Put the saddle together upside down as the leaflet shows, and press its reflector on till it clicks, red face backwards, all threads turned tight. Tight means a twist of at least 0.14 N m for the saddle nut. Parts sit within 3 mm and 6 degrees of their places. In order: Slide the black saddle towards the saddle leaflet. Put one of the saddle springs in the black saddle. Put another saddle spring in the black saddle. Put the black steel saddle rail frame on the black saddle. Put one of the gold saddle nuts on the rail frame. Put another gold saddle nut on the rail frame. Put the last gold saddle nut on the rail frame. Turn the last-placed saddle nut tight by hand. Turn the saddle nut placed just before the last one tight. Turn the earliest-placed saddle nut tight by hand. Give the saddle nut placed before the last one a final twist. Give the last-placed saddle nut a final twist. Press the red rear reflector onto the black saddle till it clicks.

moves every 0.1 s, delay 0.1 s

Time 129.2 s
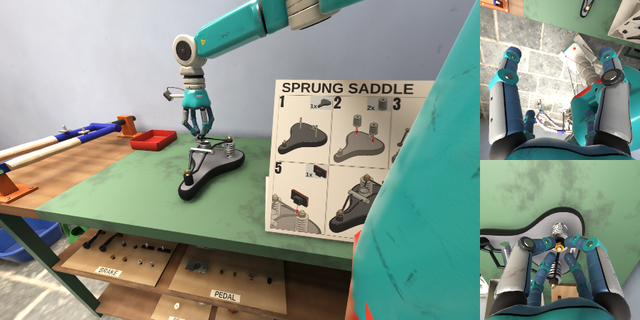C529 R470536375500600500571500570023t500482623i518500623m500518623r482500623e535463349 L439433286500600500567500574126t500573623i573500623m500427623r427500623e433411220 E451529

R500499500500441500500
R500500499500441501500t500502500i498500500m500498501r502500500
R501501499500441501500t500504499i495500498m500496499r506500498e500502501
R501500499501441500500t500502500i498500500m500498500r502500500
R501500499501441500500
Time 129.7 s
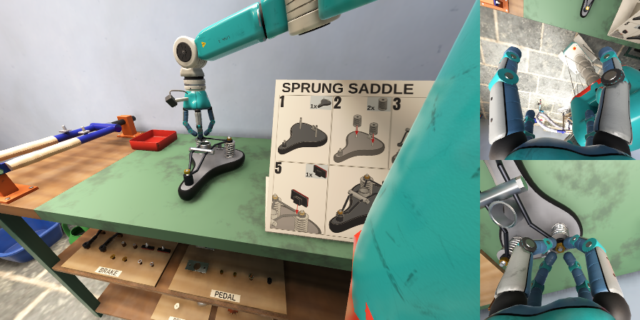C529 R470537375500600500468500595018t500484623i515500622m500516623r485500623e535465349 L439433286500600500567500574126t500573623i573500623m500427623r427500623e433411220 E451529

R501501499500444500500i501500501
R501500500500465500500r499500500
R500499500500488500500
R500498499
hold
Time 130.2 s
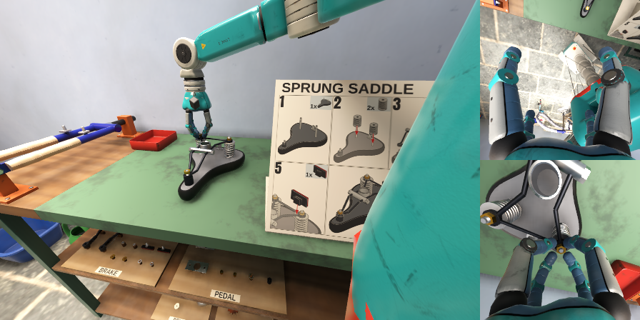C529 R470537375500600500417500556019t500484623i516500623m500516623r484500623e535466349 L439433286500600500567500574126t500573623i573500623m500427623r427500623e433411220 E451529

Rt500504500i496500500m500496500r504500500
Rt500505500i495500500
Rt500505500i495500500m500495500r505500500
Ri499500499m500495500r505500500
Rt500500499i500500499m500499500r505500500
